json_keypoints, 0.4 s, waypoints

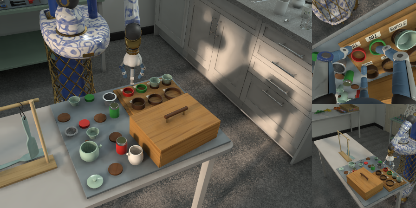R 408 203 102, 1 0 -100, 80 60 0, 65, tips 0 -41 147, 35 20 147, -35 20 147. Base. Camera 1551 -264 979, -68 36 -64, 43 90 6
{"arm": {"points": [406.6, 204.0, 222.1, 373.6, 177.8, 101.9, 441.9, 229.0, 102.3], "thumb": [0.0, -40.8, 146.8], "index": [35.0, 20.3, 146.8], "middle": [-35.4, 20.3, 146.5]}, "base": [0.0, 0.0, 0.000]}

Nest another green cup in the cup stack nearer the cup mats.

{"arm": {"points": [401.4, 50.8, 209.1, 367.6, 23.0, 89.5, 434.2, 76.5, 88.8], "thumb": [0.0, -40.6, 146.8], "index": [35.2, 20.8, 146.8], "middle": [-35.2, 20.3, 146.5]}}
